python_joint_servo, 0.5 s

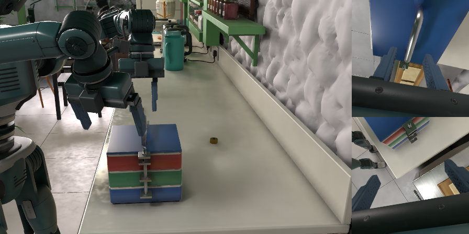R joints 117 44 -111 60 -48 91 107, 558 -293 263, 2 43 -90, 100 -3 1, 109. L joints 109 -1 -95 57 -69 84 -11, 535 -75 230, 8 -19 -98, 93 36 0, 45. Torso joints 506. Base. Camera 877 -932 534, -27 90 -34, 96 28 0
right.servo_j([2.045, 0.775, -1.943, 1.047, -0.835, 1.583, 1.859])
right.gripper.move(0.109)
left.servo_j([1.895, -0.011, -1.662, 0.996, -1.213, 1.468, -0.196])
left.gripper.move(0.045)
torso.move(0.506)
base.move(0.000, 0.000, 0.000)

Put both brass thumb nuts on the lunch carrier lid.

right.servo_j([2.038, 0.770, -1.940, 1.018, -0.861, 1.606, 1.759])
left.servo_j([1.921, -0.026, -1.658, 0.952, -1.195, 1.511, -0.146])
